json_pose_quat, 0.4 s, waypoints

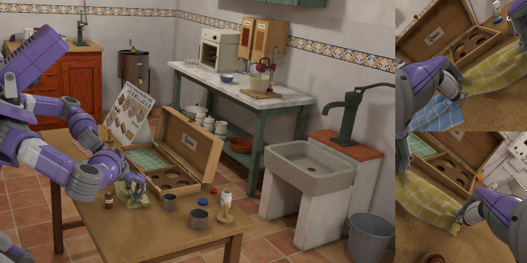R 498 -195 39, 2 0 -100, 100 2 2, 0, tips 15 40 125, 21 51 126, 4 49 125, -13 47 122. L 493 -10 46, 9 0 -100, -100 -2 -9, 31, tips 15 -24 125, 21 -70 125, 4 -70 125, -13 -71 121. Base. Camera -39 -1528 877, 48 80 -35, 87 -49 8
{"right": {"position": [0.498, -0.195, 0.039], "rotation": [0.007, 0.700, 0.714, 0.004], "gripper": 0.000, "thumb": [0.015, 0.040, 0.125], "index": [0.021, 0.051, 0.126], "middle": [0.004, 0.049, 0.125], "ring": [-0.013, 0.047, 0.122]}, "left": {"position": [0.493, -0.010, 0.046], "rotation": [0.031, -0.714, 0.699, -0.030], "gripper": 0.031, "thumb": [0.015, -0.024, 0.125], "index": [0.021, -0.070, 0.125], "middle": [0.004, -0.070, 0.125], "ring": [-0.013, -0.071, 0.121]}, "base": [0.000, 0.000, 0.000]}

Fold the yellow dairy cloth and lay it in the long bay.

{"right": {"position": [0.499, -0.194, 0.042], "thumb": [0.019, 0.075, 0.107], "index": [0.019, 0.031, 0.117], "middle": [0.005, 0.040, 0.120]}, "left": {"position": [0.494, -0.010, 0.047], "gripper": 0.032, "thumb": [0.015, -0.023, 0.125], "ring": [-0.013, -0.070, 0.122]}}
